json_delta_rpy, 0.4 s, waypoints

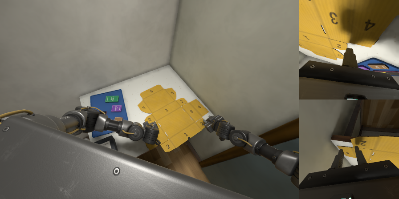R 589 -244 39, 64 19 -75, -66 64 -40, 35. L 416 137 42, 50 29 -82, -65 75 -14, 0. Base. Head 18 56. Camera 118 21 826, 53 17 -83, 30 -95 0

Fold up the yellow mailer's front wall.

{"right": {"position": {"x": -42.8, "y": -5.6, "z": 2.3}, "rotation": {"roll": -10.9, "pitch": -10.6, "yaw": 22.9}, "grip": 0.38}, "left": {"position": {"x": -11.3, "y": -19.4, "z": 12.4}, "rotation": {"roll": 0.1, "pitch": 0.8, "yaw": -2.4}, "grip": 0.01}, "base": {"forward": -0.1, "left": 0.0, "turn_left": 0.0}, "head": {"pan": -0.2, "tilt": 0.0}}
